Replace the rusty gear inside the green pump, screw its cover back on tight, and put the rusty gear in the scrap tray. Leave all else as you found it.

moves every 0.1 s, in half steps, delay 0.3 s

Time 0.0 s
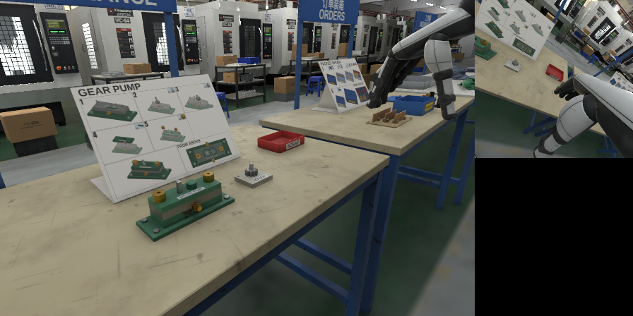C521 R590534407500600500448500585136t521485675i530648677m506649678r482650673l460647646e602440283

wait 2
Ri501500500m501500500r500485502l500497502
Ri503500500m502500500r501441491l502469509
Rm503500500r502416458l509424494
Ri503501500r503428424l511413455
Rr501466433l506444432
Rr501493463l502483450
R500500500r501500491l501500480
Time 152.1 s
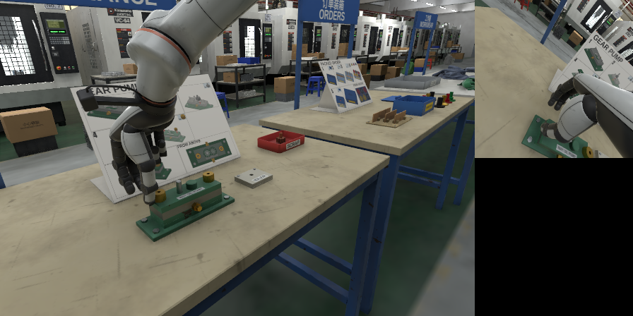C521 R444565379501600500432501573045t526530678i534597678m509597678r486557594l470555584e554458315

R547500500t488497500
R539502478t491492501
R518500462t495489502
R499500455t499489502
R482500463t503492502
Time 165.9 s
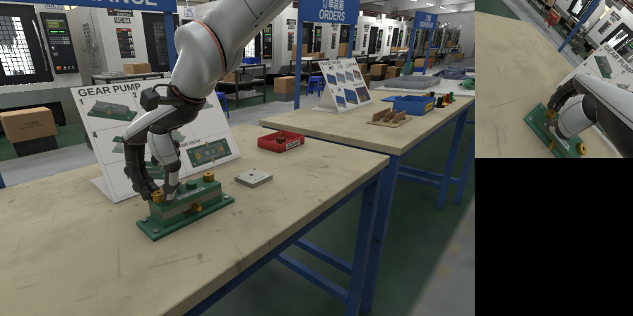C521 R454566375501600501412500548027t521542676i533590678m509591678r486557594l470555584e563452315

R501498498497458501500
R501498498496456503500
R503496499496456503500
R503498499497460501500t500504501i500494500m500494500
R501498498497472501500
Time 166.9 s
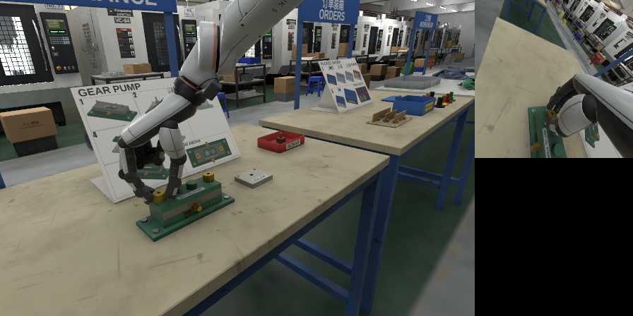C521 R454565375500600501401500487020t522544677i533585679m509586678r486557594l470555584e560458325

Rt503535489i498485495m499487494r500500496l501500496
Rr500500496l501501496
R501498498500504500500t503531489m499487494r500500496l501501496
R501498498500510500500i497485494r500500496l501501496
R501498498500522500500r500501496l500501497
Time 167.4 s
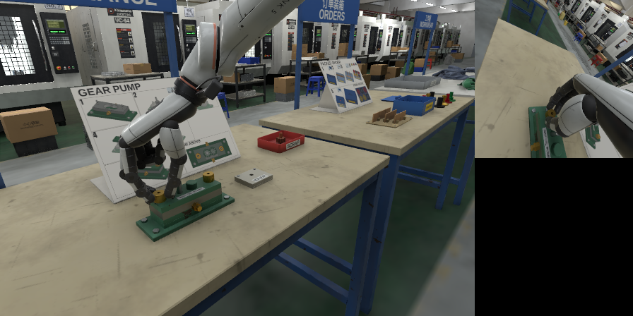C521 R454565375500600500401500486015t522547677i534583678m509584678r486557590l470555581e560459326

R501498498500534500500m500487494r500501496l500501497
R501498498502542501500
R501498498502546501500r499501496l500501497
R501498498502544501500
R501498498503540499500
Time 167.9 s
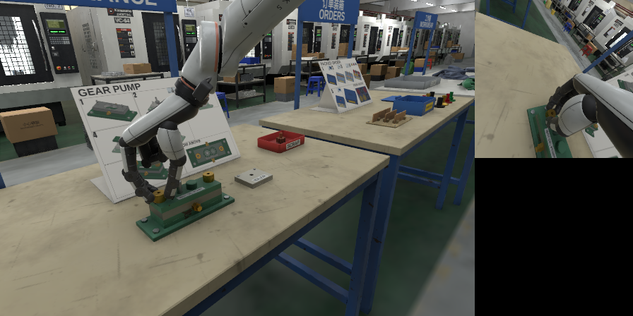C521 R454565375500600499400500506014t520547677i535583678m508583677r487557584l470557576e561456323

R501498498503536499500t506531488r500502498l500501498
R501498498502534501500
R501498498502532501500
R501498498500532500500t507531489i496485495r499502499
R501498498501532498500
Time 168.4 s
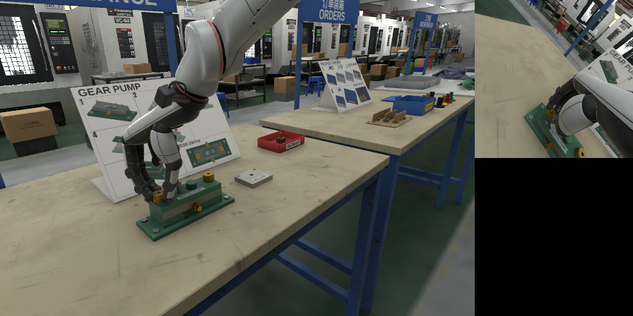C521 R454565375500600499410500543014t519548676i535582678m508583677r486559580l469559573e563453317

R501498498503534499500
R501498498503538499500
R501498498501544498500
R501498498501554498500t510531489
R502498501503560499500
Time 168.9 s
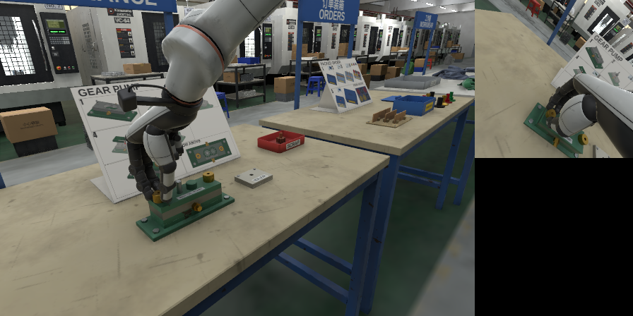C521 R454565375500600500427500569014t518548676i534582678m508584678r485561579l469559572e562452313

R502498501503564499500
R502498501501564498500t513531489m499485493
R504498502501548498500
R506498501501530498500
R508498502501516498500
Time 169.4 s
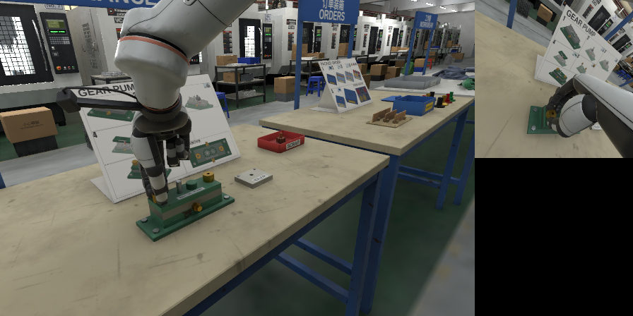C521 R454565374499600500472500596014t515548676i534581678m509585678r485561579l469559572e556455310

Rt512531489m500482492
R508498502
hold
Rt509522493i497491497m499487495
Rt503507499i499497499m499496499
Rt500499500i500501500m499500500
